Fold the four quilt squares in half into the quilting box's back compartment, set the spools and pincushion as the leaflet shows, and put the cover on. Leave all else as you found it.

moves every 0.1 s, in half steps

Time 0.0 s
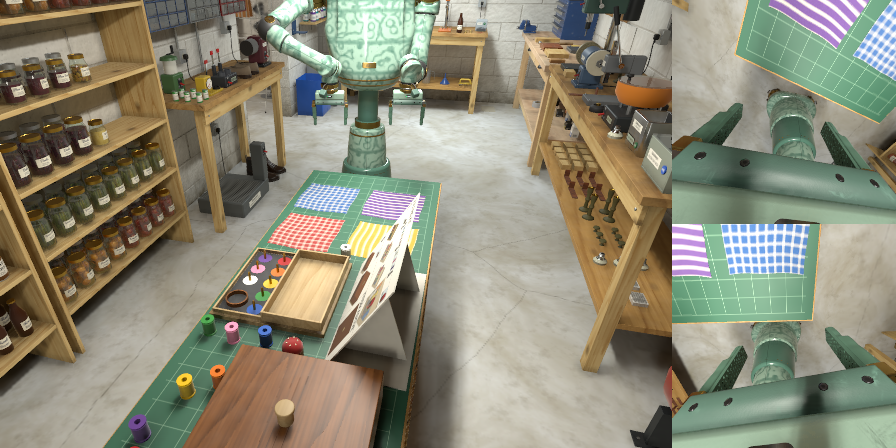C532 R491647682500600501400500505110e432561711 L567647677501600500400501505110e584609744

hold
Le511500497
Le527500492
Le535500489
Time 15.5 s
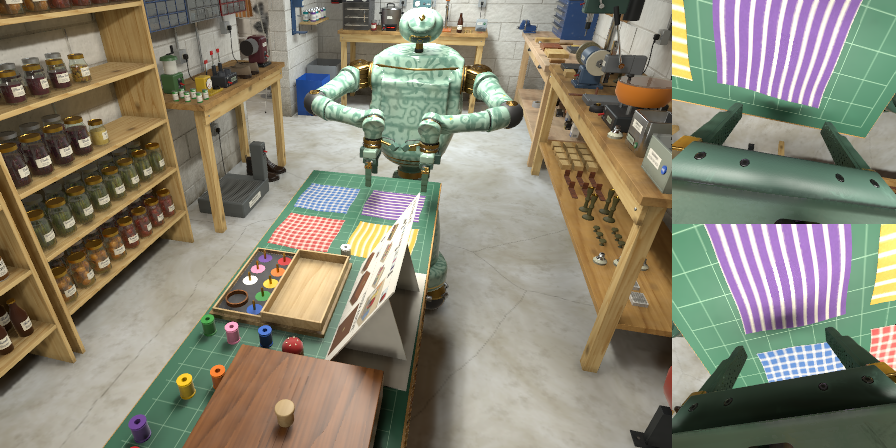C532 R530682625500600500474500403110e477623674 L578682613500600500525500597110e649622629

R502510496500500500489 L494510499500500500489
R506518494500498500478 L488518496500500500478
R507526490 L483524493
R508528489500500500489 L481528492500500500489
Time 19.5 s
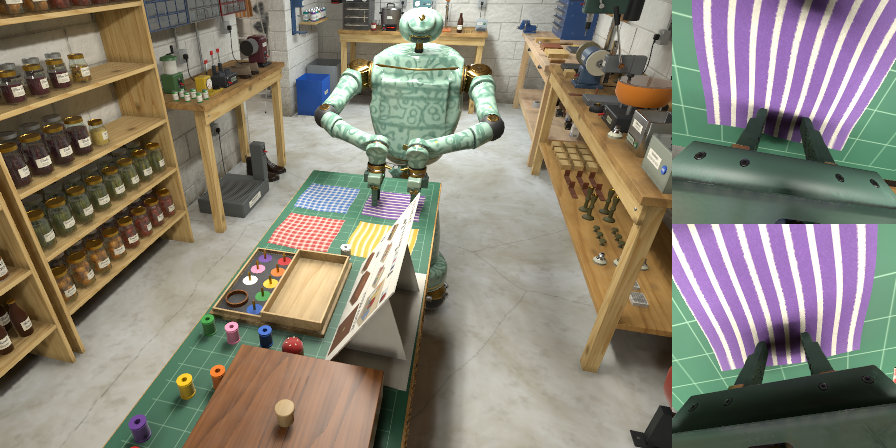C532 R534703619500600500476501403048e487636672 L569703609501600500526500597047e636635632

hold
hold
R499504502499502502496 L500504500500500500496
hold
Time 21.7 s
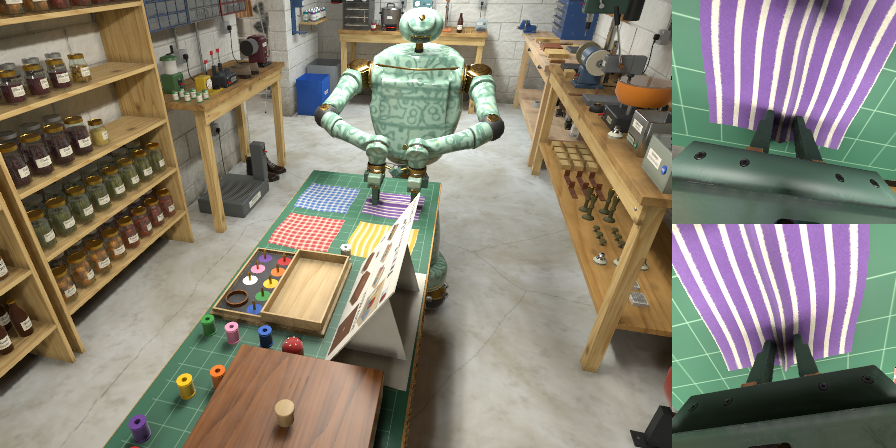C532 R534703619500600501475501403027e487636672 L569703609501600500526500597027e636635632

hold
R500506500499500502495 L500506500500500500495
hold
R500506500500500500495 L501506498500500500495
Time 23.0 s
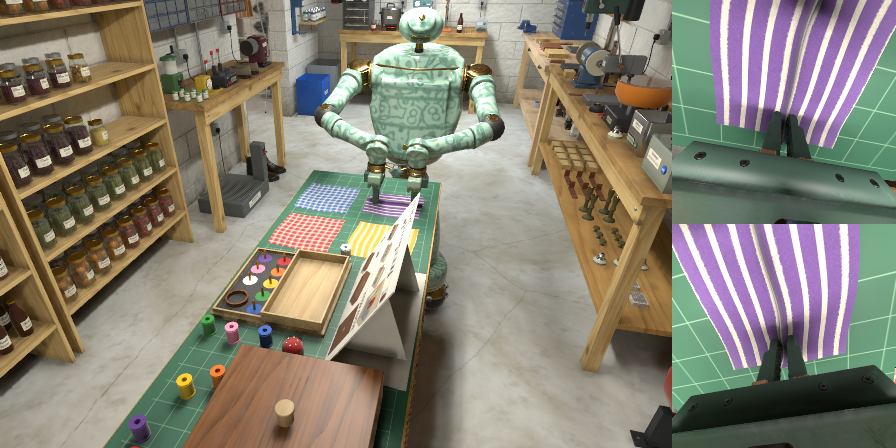C532 R534703619500600500475501403010e487636672 L569703609500600500526500597009e636635632

R498506499500500500495 L501506498500500500495
hold
hold
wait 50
R498500499 L503500499
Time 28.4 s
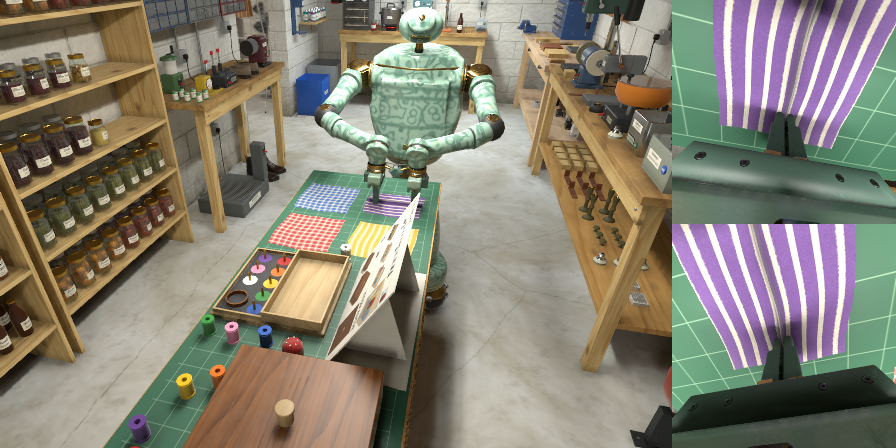C532 R534703619500600501475501403002e487636672 L569703609500600500526500597002e636635632

R498494499 L503494499
R500482500 L500484500
R501472503 L500472500
R499466502 L502464501
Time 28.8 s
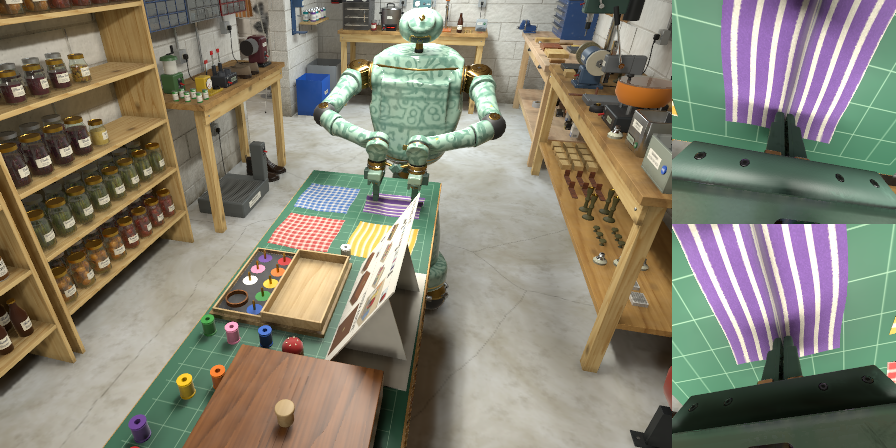C532 R534700619500600500475500403002e486634672 L569699609500600500526500597002e636633631

R499464502 L502462501
R500460500 L500462500
R500456500 L499458502
R499454502 L501454503
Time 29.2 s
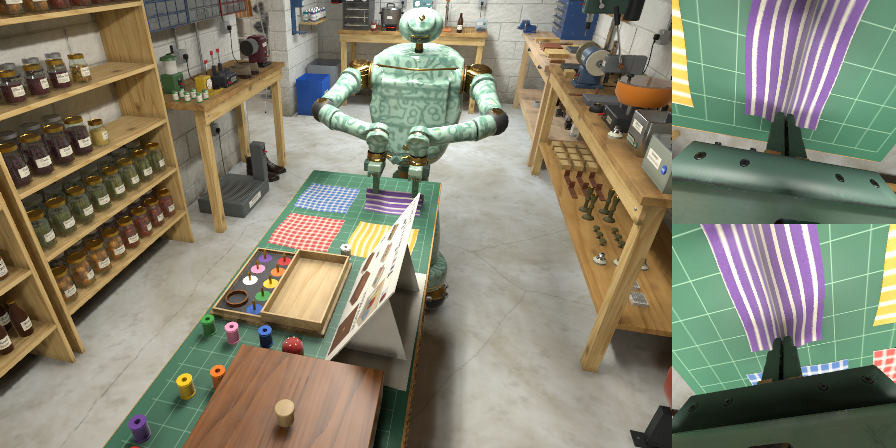C532 R534691619500600500475500403002e484629671 L569691609500600500526500597002e637629630

R501452503 L501452503
R499452502 L502452501
R500452500 L502452501
R500452500 L500452500
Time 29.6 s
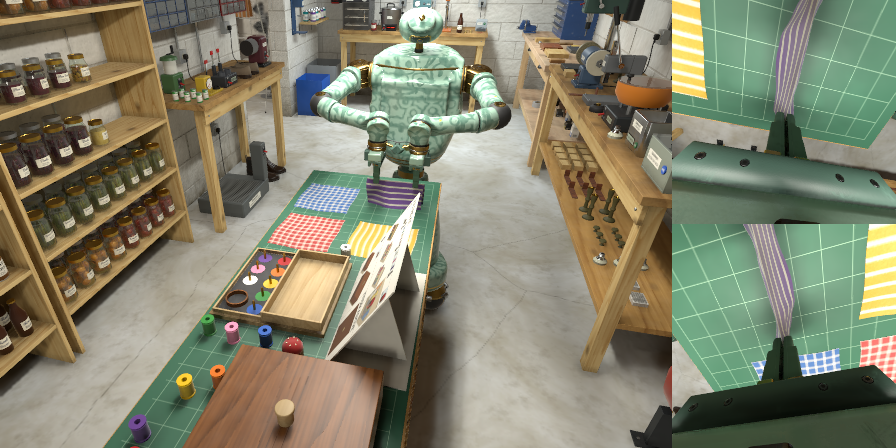C532 R534681619501600500475500403002e483623670 L569681609500600500526500597002e638623628

R501452503 L500452500
R501452503 L501452503
R499452502 L501452503
R500454500 L502454501
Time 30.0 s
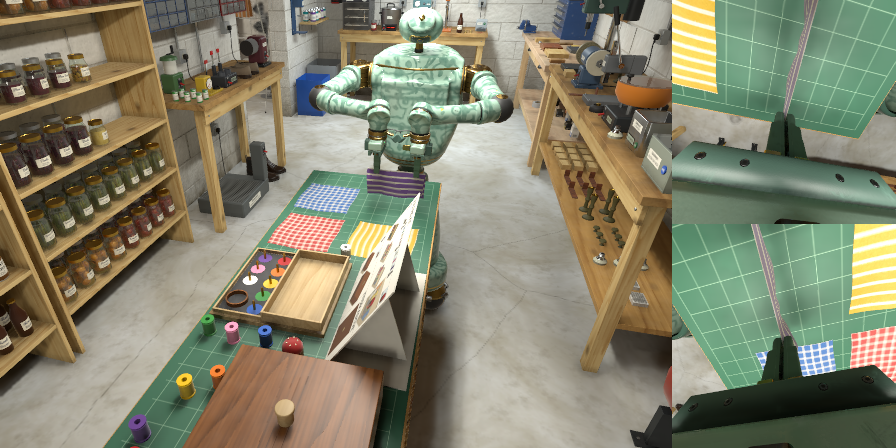C532 R534671619501600500475500403002e482617670 L569671609500600500526500597002e639616627

R500456500 L500458500
R499462502 L500462500
R499470502 L499468502
R501484503 L501482503
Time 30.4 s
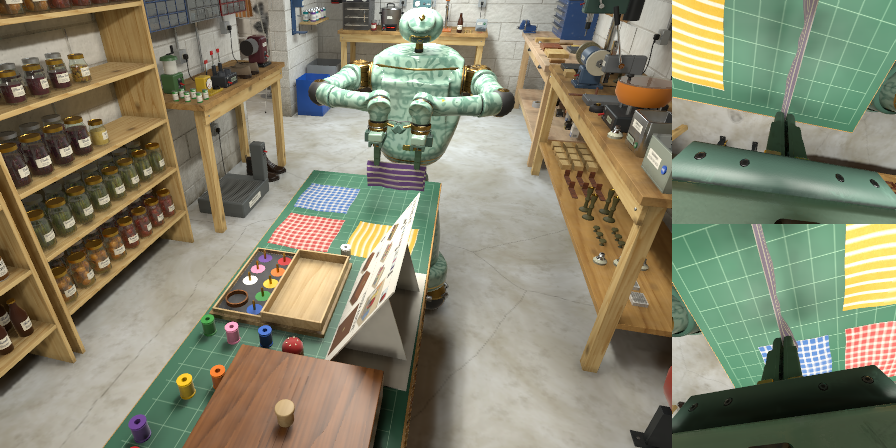C532 R534664619501600500475501403002e482611670 L569664609500600500526500597002e639611627

hold
hold
R500498500 L500500500
hold
hold
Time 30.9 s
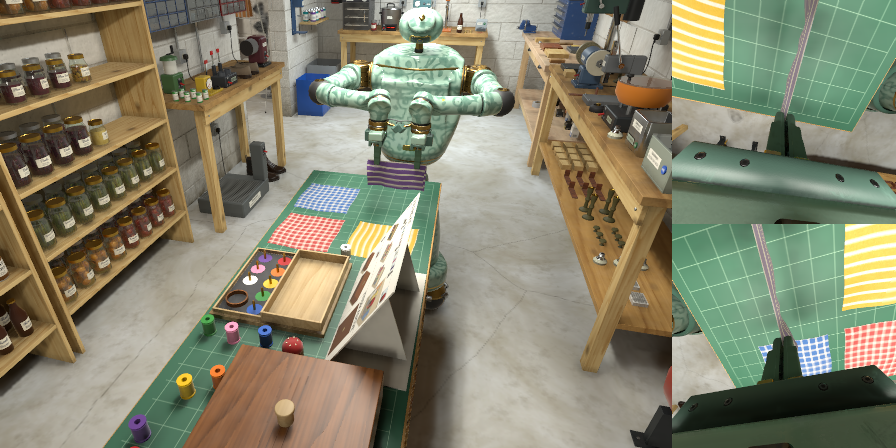C532 R534664619500600501475501403002e482611670 L569664609500600500526500597002e638611627

hold
hold
hold
hold
B500499500
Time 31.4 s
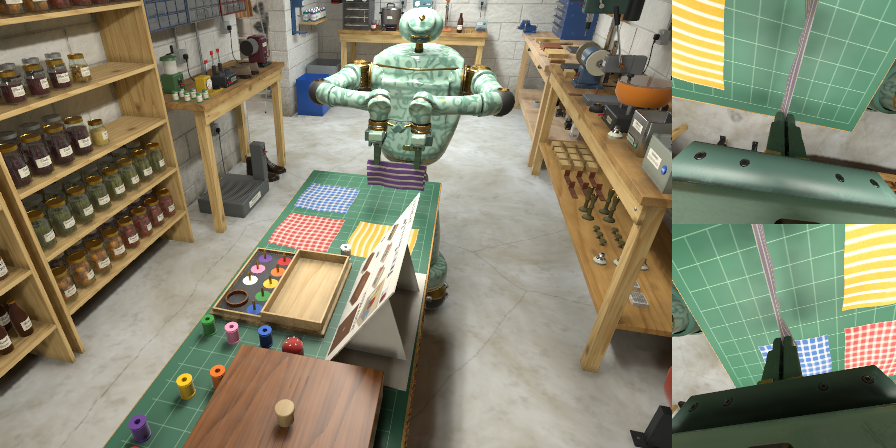C532 R534664619500600501475501403002e482611669 L569664609500600500526500597002e638611627

B499494500
B498487500
B497479500
B497472500
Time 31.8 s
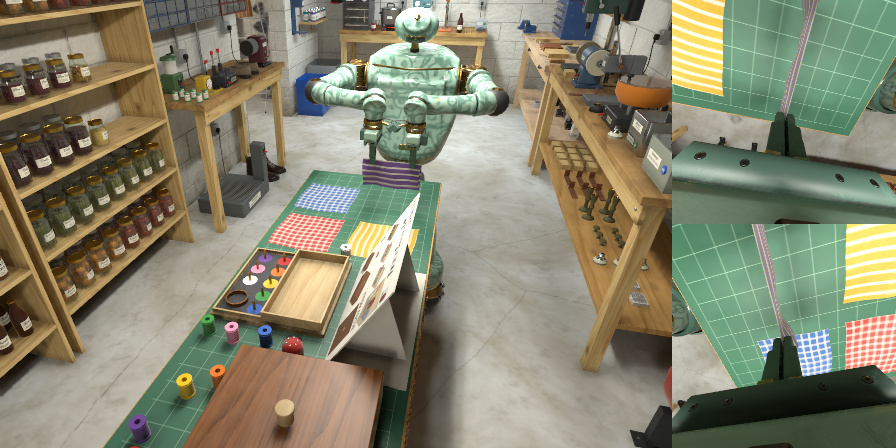C532 R528664621500600501475501403002e478611671 L563664611500600500526500597002e634611629

B496465501
B495459501
B493454501
B493449500
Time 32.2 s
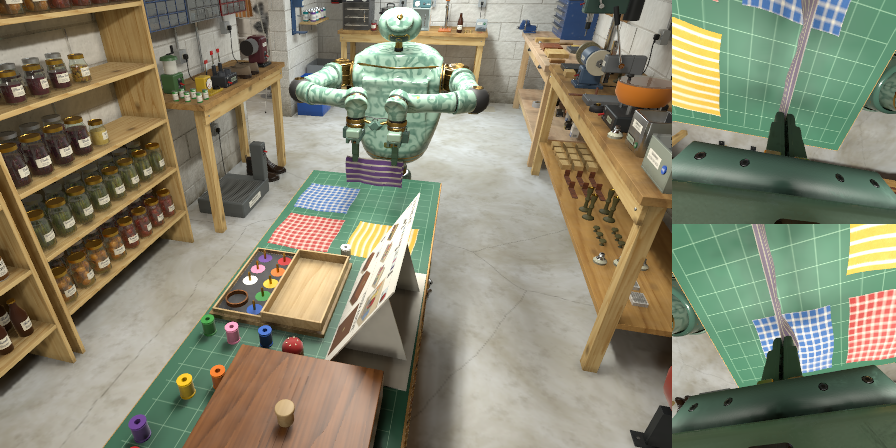C532 R512664628500600501475501403002e463611677 L547664618500600500525500597002e619611635

B493445500
B493442501
B492441501
B492440501
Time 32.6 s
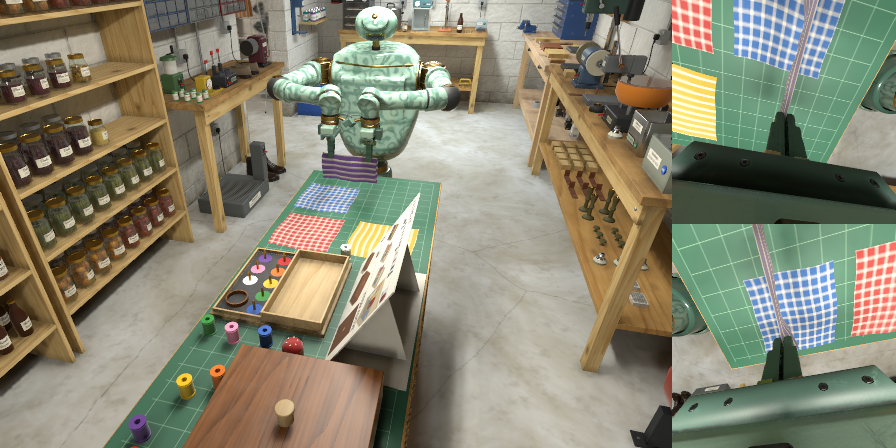C532 R489664637500600501476501403002e440611686 L524664627500600500525500597002e597611645

B492440500
B492440500
B492442500
B493445501
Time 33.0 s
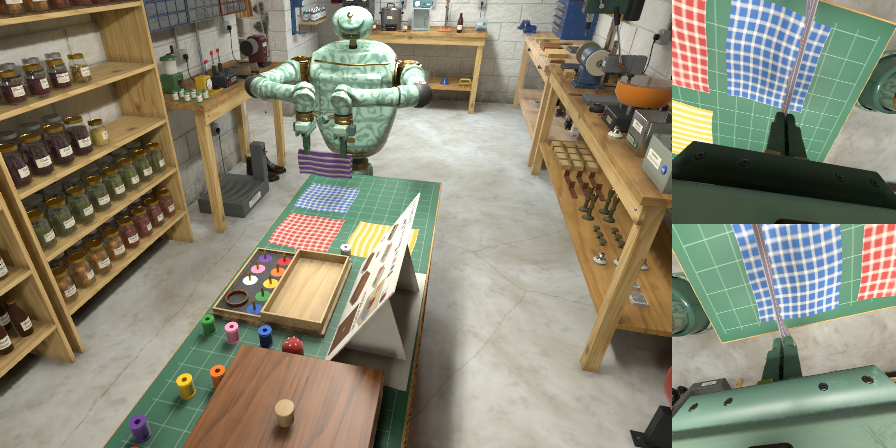C532 R466664647501600501476501403002e417611696 L501664637500600500525500597002e574611654

B493448501
B494453501
B494457500
B495463500
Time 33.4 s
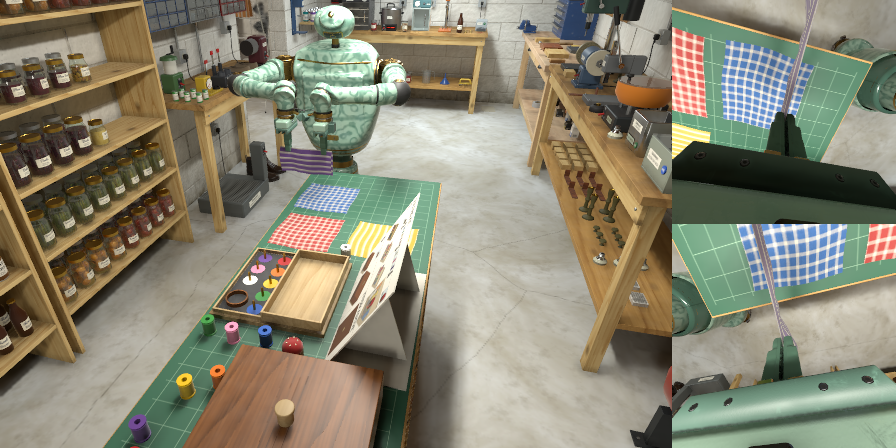C532 R449664654501600501476501403002e399611703 L484664644500600500525500597002e555611662

B496470500
B497478500
B498484500
B499492500
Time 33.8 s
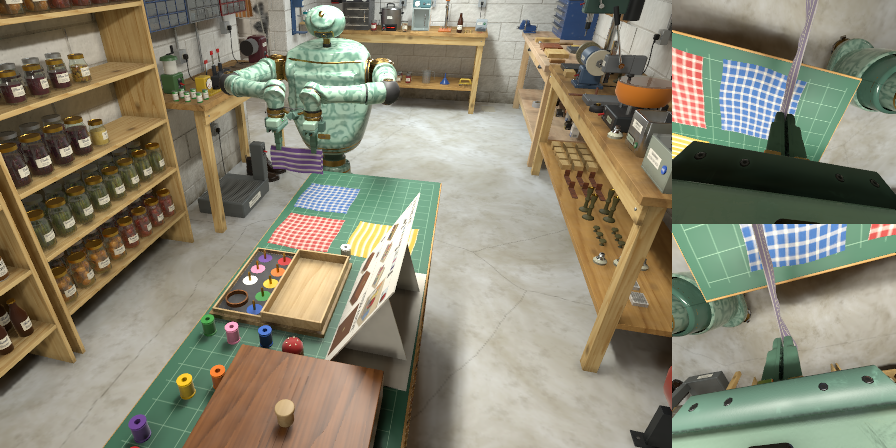C532 R440664657501600500476501403002e389611707 L476664647500600500525500597002e545611666

B500497502
B500497507
B500493514
B500488521
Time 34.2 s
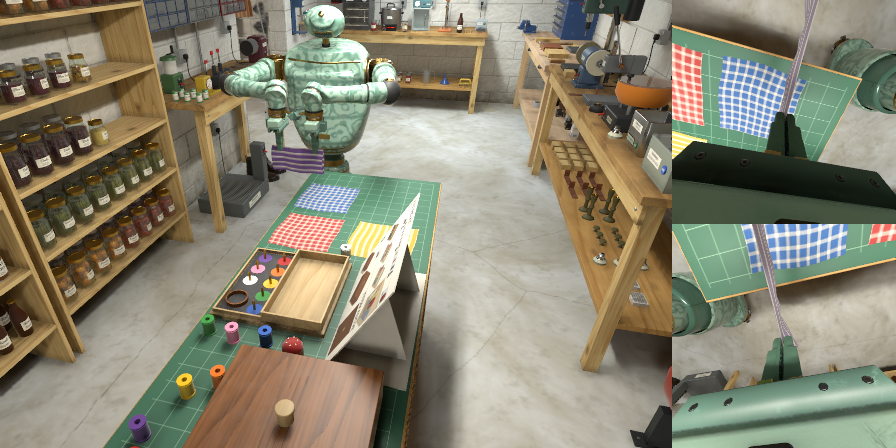C532 R442664656500600501479501402002e389611706 L477664647500600500522500597002e546611668

B500484528
B501480535
B501477541
B501474547
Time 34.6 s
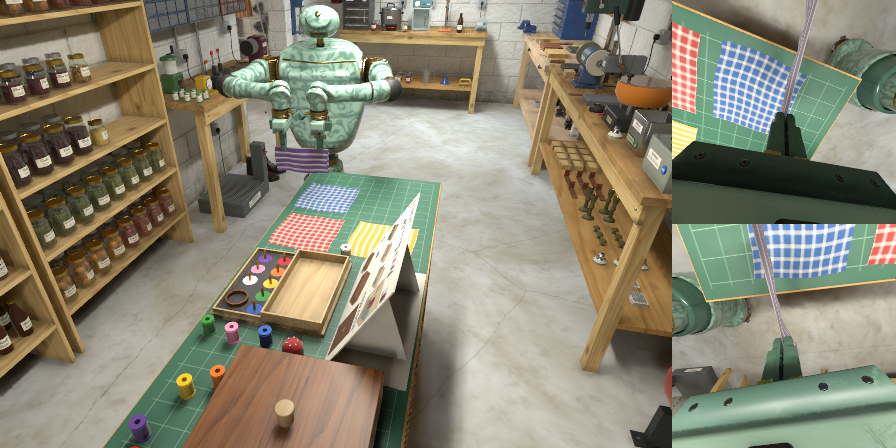C532 R447664653500600501489501401002e388611698 L483664648500600500512500599002e548611675

B501470553
B502467559
B502464564
B503462568
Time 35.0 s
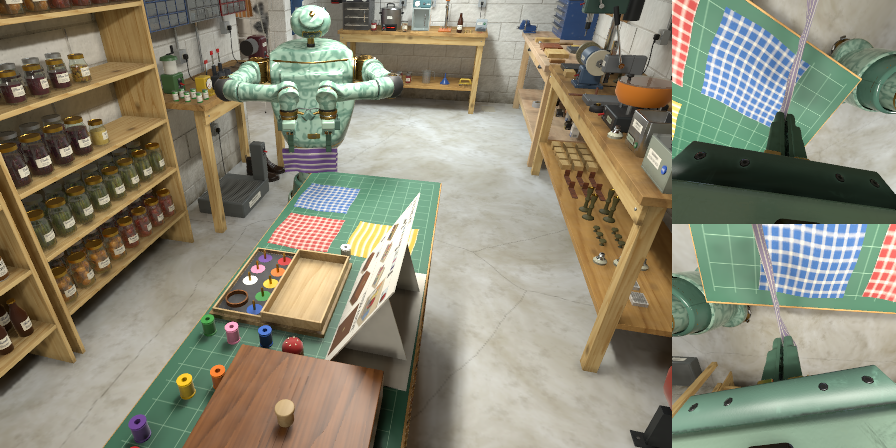C532 R455664650500600501507501400002e389611684 L491664651500600500494500600002e551611688

B503460573
B503458577
B503456580
B503454582
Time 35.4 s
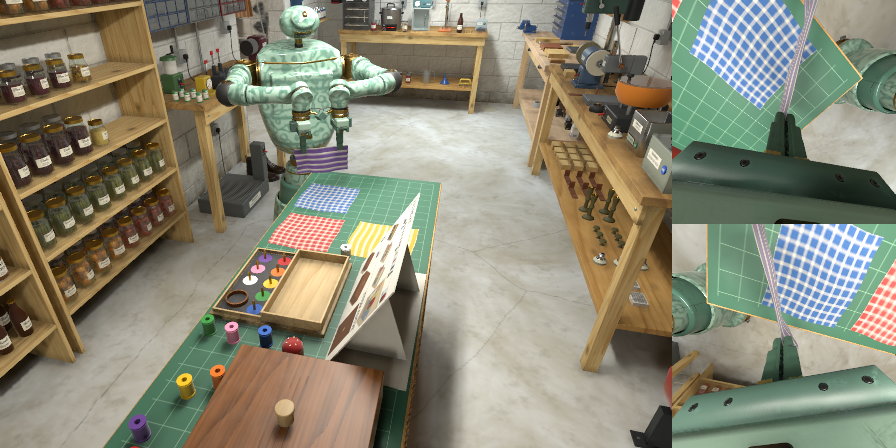C532 R467664648500600501529501404002e395611666 L502664657500600500472500596002e552611706

B503453585
B504452587
B504451588
B504451588
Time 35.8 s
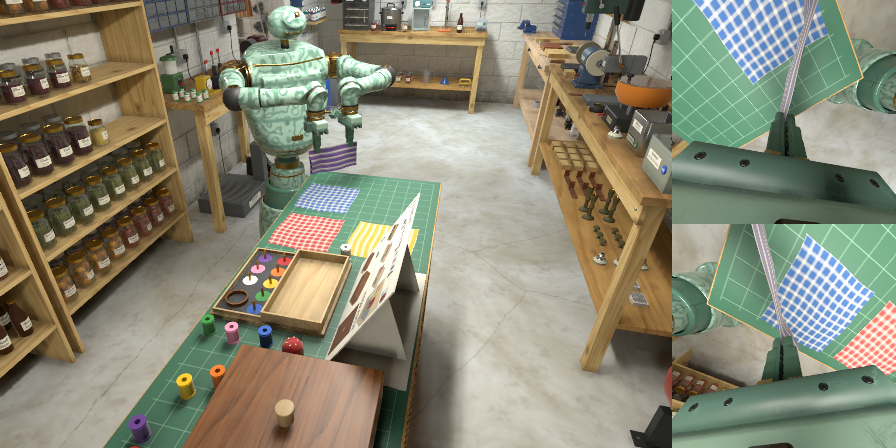C532 R480664648500600501552501415002e406611649 L511664666500600500449500586002e548611726

B504451588
B504451587
B504452586
B504454583
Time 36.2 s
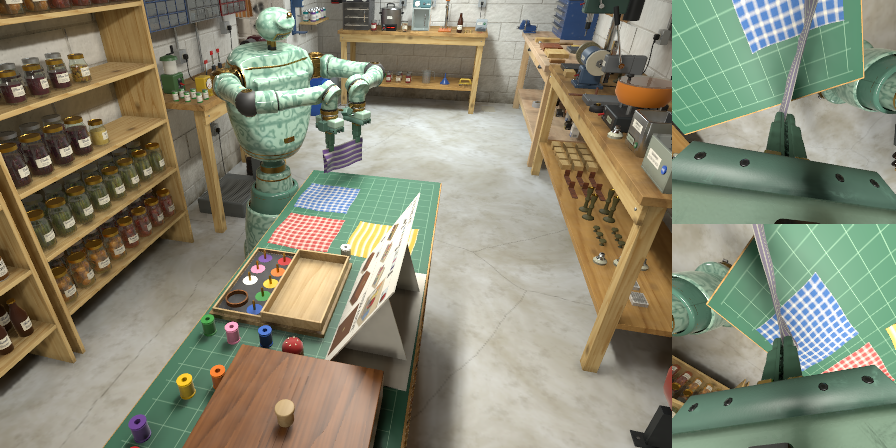C532 R492664652500600501572501430002e420611634 L518664677500600500429500570002e538611745

B503455582
B503456579
B503458575
B503461571
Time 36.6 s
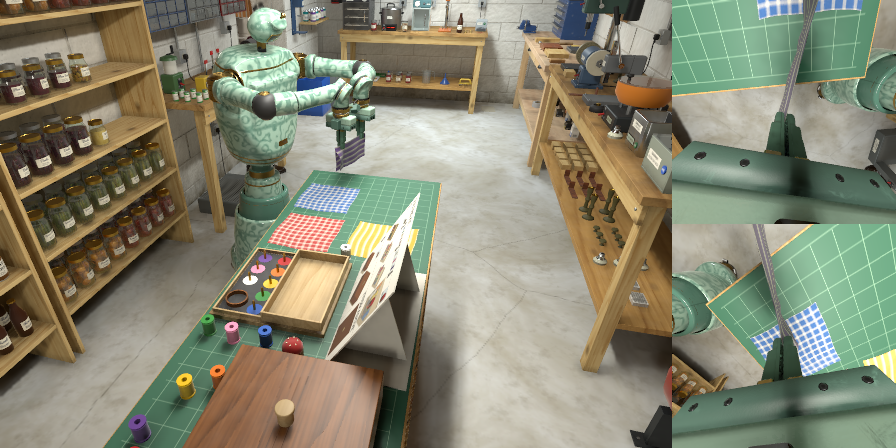C532 R502664658500600501586501448002e437611624 L522664688500600500415500552002e526611759

B502463566
B502466561
B501469556
B501472550
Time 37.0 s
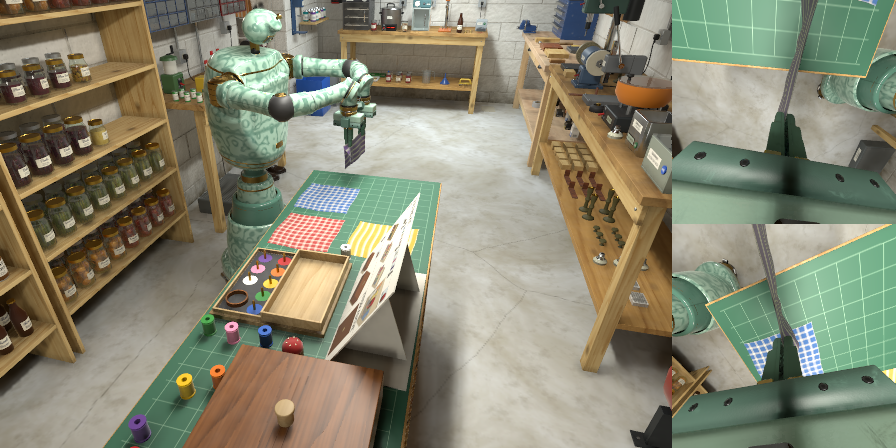C532 R509664664499600501593501464002e451611619 L523664697500600500407500537002e514611768

B501475544
B501479538
B501483532
B500486525
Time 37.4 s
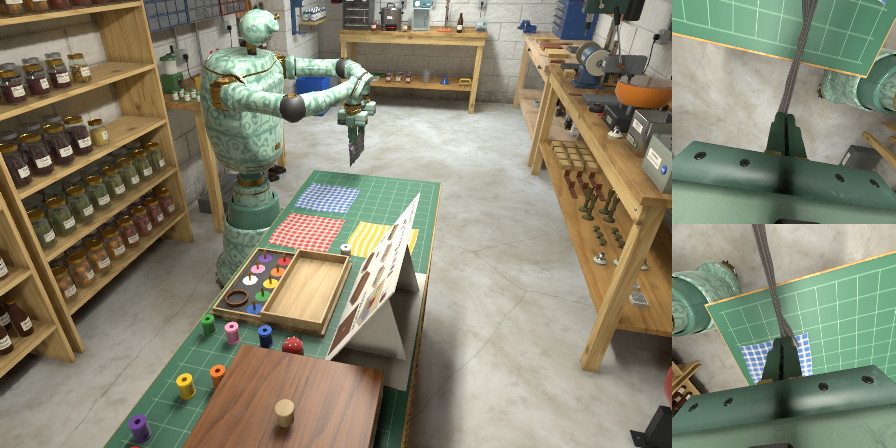C532 R513664668499600500597501474002e461611617 L523664703500600500404500527002e506611772

B500490518
B500494510
hold
B500497500
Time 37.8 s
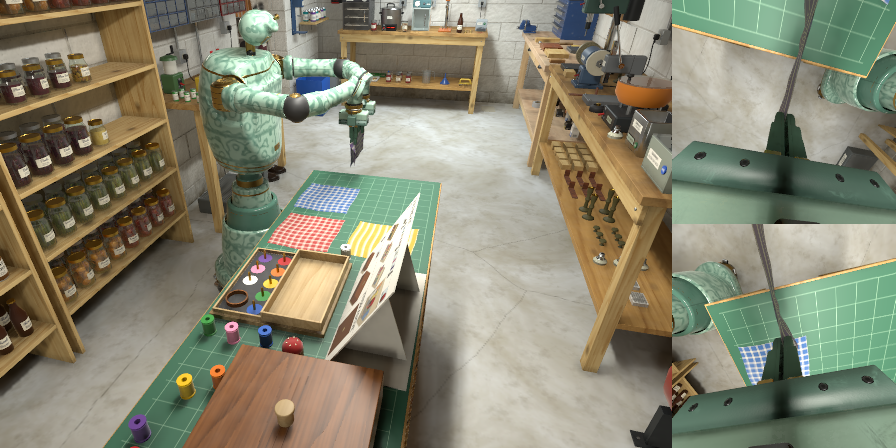C532 R513664669499600500597501477002e464611617 L523664704500600500403500524002e504611774

B500493500
B501486500
B501481500
B501476500
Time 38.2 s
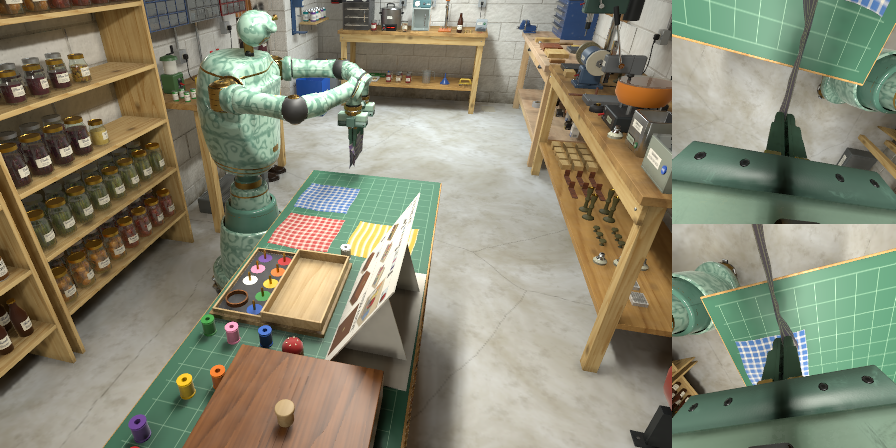C532 R512664663499600500597501477002e463611612 L522664698500600500403500524002e503611769

B501471500
B502466500
B502462500
B502458500
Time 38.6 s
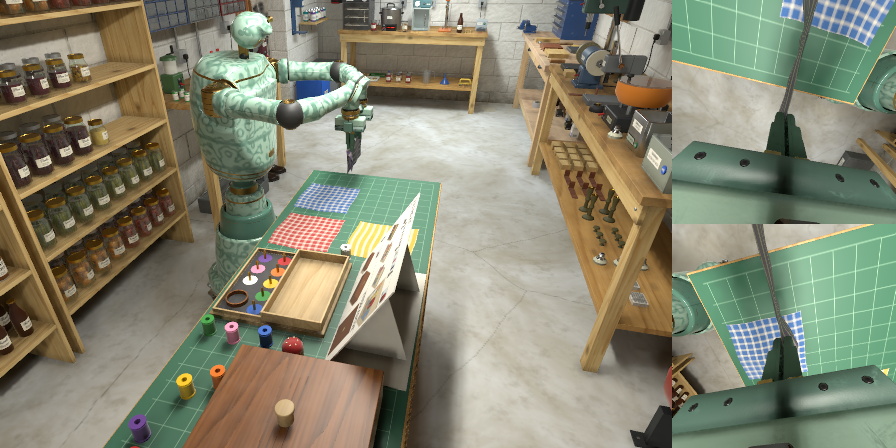C532 R509664649499600500597501477002e460611598 L519664684500600500403500524002e500611755

B502454500
B502450500
B502446500
B502442499
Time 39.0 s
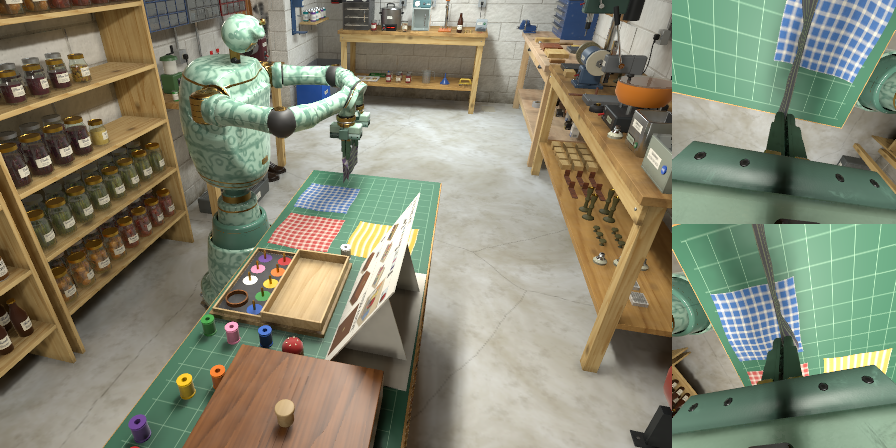C532 R505664628499600500597501477002e456611578 L514664663500600500403500524002e496611735

B503440499
B503437500
B503434500
B503433500
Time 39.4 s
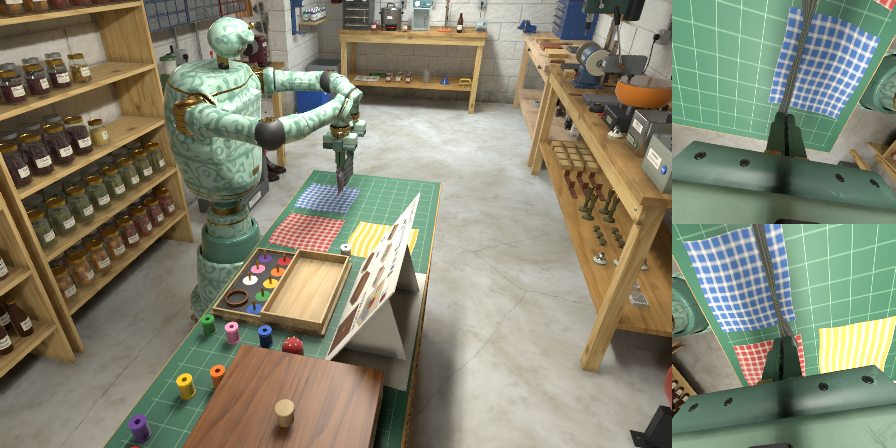C532 R499664601499600500597501476002e450611552 L509664636500600500403500524002e490611709

B503431500
B503430500
B503429500
B504427499
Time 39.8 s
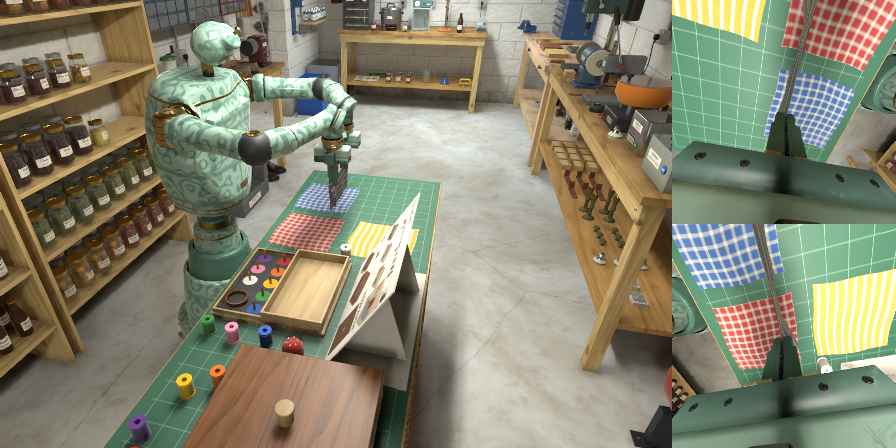C532 R493664572499600500597501476002e444611524 L503664608500600500403500524002e484611680

B503427499
B503427500
B503429500
B504430500
